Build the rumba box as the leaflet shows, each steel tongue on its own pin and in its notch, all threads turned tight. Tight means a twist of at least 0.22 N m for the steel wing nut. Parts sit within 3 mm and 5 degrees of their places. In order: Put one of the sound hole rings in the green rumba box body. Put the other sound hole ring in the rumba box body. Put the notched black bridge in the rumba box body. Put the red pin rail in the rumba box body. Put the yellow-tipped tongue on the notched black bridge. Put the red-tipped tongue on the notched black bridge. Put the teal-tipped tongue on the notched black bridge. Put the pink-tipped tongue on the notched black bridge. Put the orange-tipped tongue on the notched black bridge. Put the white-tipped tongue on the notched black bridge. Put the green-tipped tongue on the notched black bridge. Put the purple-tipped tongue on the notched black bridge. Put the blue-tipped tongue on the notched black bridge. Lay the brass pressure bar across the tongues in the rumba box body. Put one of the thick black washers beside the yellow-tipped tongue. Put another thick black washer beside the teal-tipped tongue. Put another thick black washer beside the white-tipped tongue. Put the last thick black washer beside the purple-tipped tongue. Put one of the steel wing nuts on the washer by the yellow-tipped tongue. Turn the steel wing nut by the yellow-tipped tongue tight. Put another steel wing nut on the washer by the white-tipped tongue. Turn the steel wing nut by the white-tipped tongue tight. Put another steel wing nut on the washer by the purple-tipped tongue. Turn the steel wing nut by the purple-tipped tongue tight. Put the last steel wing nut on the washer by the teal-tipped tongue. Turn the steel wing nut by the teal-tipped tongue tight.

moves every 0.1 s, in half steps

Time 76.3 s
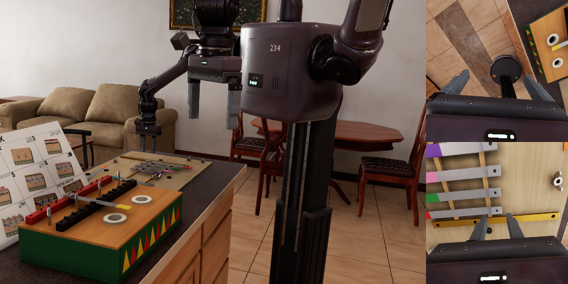C515 R433624684500600500405500532038e488511655 L502540442500600500437500578110e577456443

hold
R502516498
R502534498
R500534500e462498482
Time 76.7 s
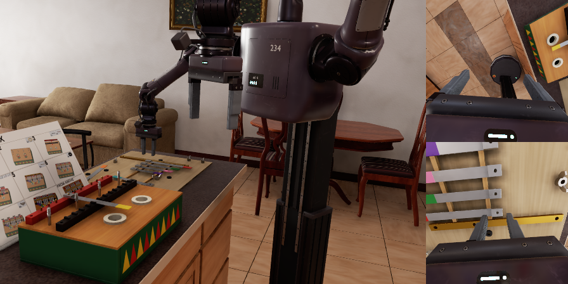C515 R433628684500600500405500532038e486513654 L502540442500600500437500578110e577456443

R498526502502500502500e451478478
R504526499500500500500e448480470
R511520496e461492478
R507508497
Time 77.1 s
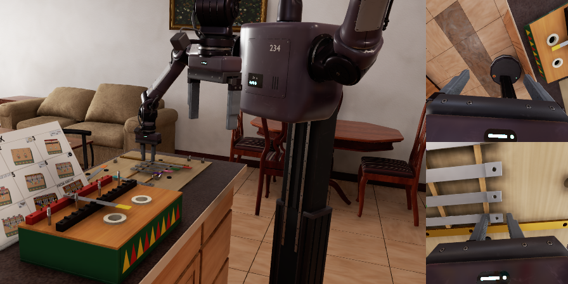C515 R433634684500600500405500532038e476509649 L501540442500600500437500578110e577456443

hold
hold
R502496500500500500462
hold
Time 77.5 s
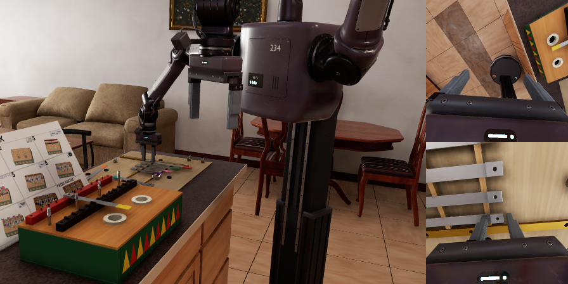C515 R433635684500600500405500532038e476509649 L502540442500600500437500578110e577456443

R502498498
hold
hold
hold
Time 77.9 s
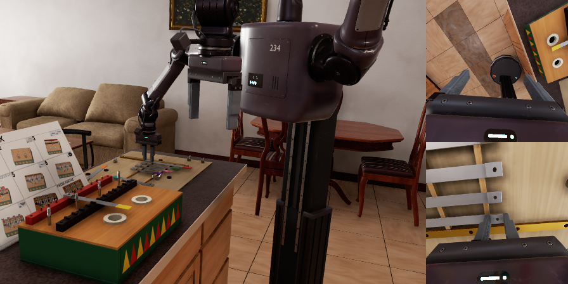C515 R433635683500600500405500532026e475509649 L502540442500600500437500578110e577456443

hold
hold
R503482490
R501468478
R498464447
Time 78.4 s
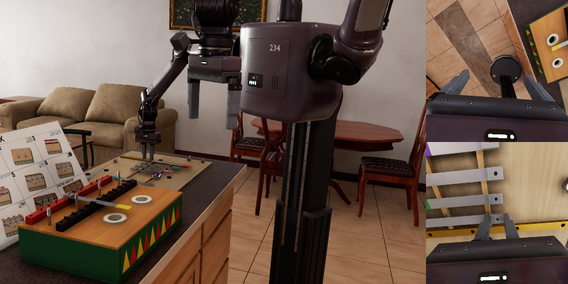C515 R432632681500600500405500532026e479507651 L501540442500600500437500578110e577456443

R490464416
R487466399
R486468393
R486470393
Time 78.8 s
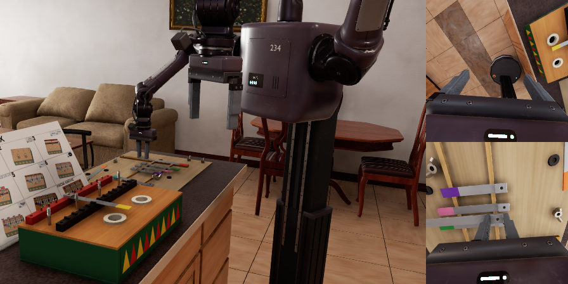C515 R429625661500600500405500532026e485503654 L502540442500600500437500578110e577456443

R488470393
R488470393
R488468393
R488468393
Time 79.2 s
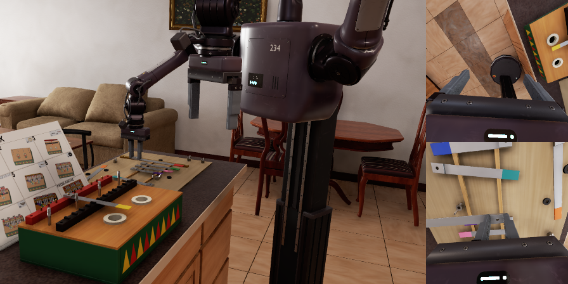C515 R426618637500600500405500532026e484503653 L502540442500600500437500578110e577456443

R488470393
R486470393
R485470395
R487470395
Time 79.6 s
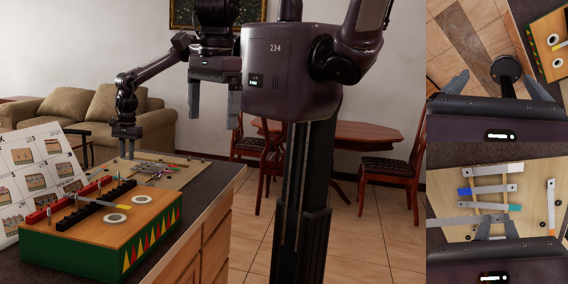C515 R422613617500600500405500532026e476505649 L502540442500600500437500578110e577456443

R487470395
R488468393
R488468393
R488470393
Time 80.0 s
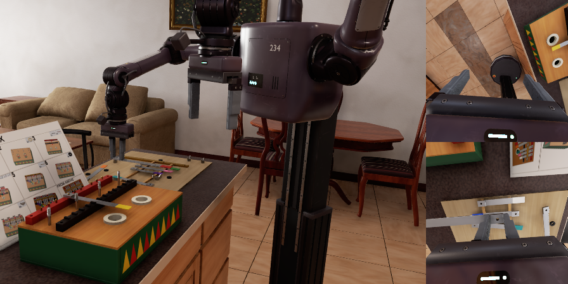C515 R418605590500600500405500532026e465508641 L502540442500600500437500578110e577456443

R488470393
R488470393e442504429
R488472393e443498421
R488480393
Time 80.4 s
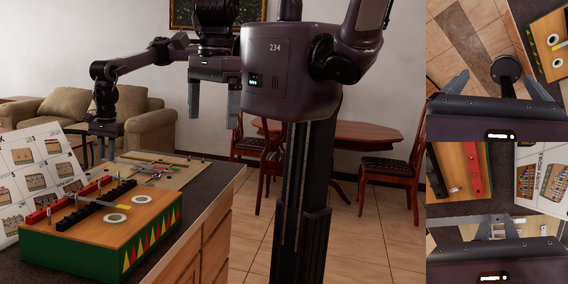C515 R415600566500600500405500532026e453509626 L502540442500600500437500578110e577456443

R488488391
R488494389e455492396
R488498391e464478391
R486496391e473468385
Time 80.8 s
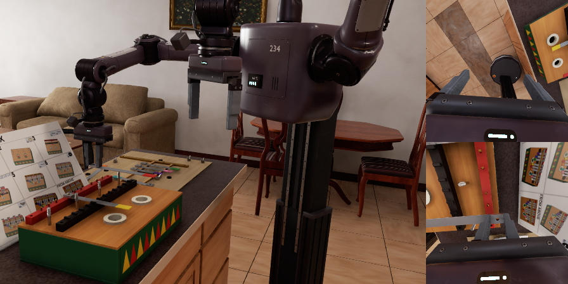C515 R412599545500600500405500532026e444508605 L502540442500600500437500578110e577456443

R488498393e484480380
R487508395e491498381
R490520403
R494526434
